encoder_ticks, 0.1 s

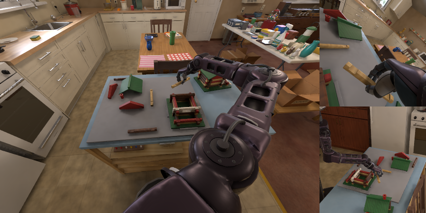R joints 77 95 -85 83 93 -44 -1, 418 -563 936, 1 0 -100, 98 -20 1, 13, tips 12 26 104, 20 51 105, 5 53 104, -8 34 48, -18 35 43. Torso joints 639. Base. Head -45 49. Camera 105 -59 1357, 47 -46 -76, -70 -71 0
2921,3127,1077,2992,3101,1544,2040,13,12,26,104,20,51,105,5,53,104,-8,34,48,-18,35,43,639,0,0,2048,1539,2606

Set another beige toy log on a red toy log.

2950,3162,1070,3002,3211,1509,1860,0,14,40,100,19,44,103,5,49,103,-9,35,48,-18,35,42,635,0,0,2048,1540,2606
